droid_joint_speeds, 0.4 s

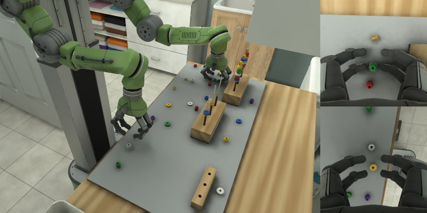R joints -2 -54 78 72 129 118 -45, 361 -233 47, 2 -19 -98, -99 -12 0, 27, tips 18 -22 130, 18 22 131, -18 22 130, -18 -21 130. L joints 2 -3 33 70 120 123 -48, 497 286 16, 0 29 -96, 100 0 0, 26, tips 18 21 131, 18 -21 131, -18 -21 130, -18 21 130. Torso joints 795. Base. Camera 713 -689 649, -36 68 -64, 88 47 0

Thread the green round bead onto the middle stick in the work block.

[0.00, 0.00, 0.00, 0.00, 0.00, 0.00, 0.00, 0.78, 0.000, 0.000, 0.000, 0.000, 0.000, 0.000, 0.000, 0.000, 0.000, 0.000, 0.000, 0.000, 0.00, 0.00, 0.00, 0.00, 0.00, 0.00, 0.00, 0.88, 0.000, -0.011, -0.004, 0.000, 0.017, -0.006, 0.000, 0.016, -0.006, 0.000, -0.015, -0.006, 0.000, 0.000, 0.000, 0.000]
